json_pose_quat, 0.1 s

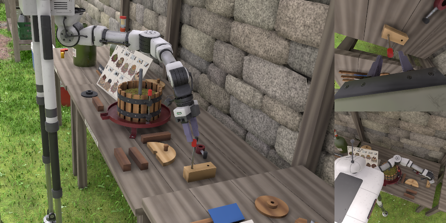R 551 -625 182, 21 -28 -94, 80 60 0, 45. Base. Camera -80 -1668 794, 41 82 -40, 91 -42 7
{"arm": {"position": [0.551, -0.625, 0.182], "rotation": [0.160, 0.441, 0.879, -0.081], "gripper": 0.045}, "base": [0.000, 0.000, 0.000]}

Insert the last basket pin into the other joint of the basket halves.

{"arm": {"position": [0.557, -0.632, 0.163], "rotation": [0.161, 0.440, 0.879, -0.082]}}
